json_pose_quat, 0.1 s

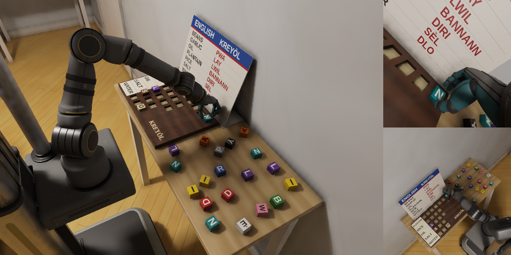R 534 46 52, 0 -1 -100, 100 0 0, 36, tips 13 15 104, 18 65 105, 4 63 105. Base. Camera 102 -632 755, 34 64 -69, 88 -47 0
{"arm": {"position": [0.534, 0.046, 0.052], "rotation": [0.002, 0.707, 0.707, -0.003], "gripper": 0.036, "thumb": [0.013, 0.015, 0.104], "index": [0.018, 0.065, 0.105], "middle": [0.004, 0.063, 0.105]}, "base": [0.000, 0.000, 0.000]}

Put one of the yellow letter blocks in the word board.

{"arm": {"position": [0.542, 0.015, 0.070], "rotation": [0.001, 0.715, 0.699, -0.003], "gripper": 0.037, "middle": [0.004, 0.064, 0.105]}}
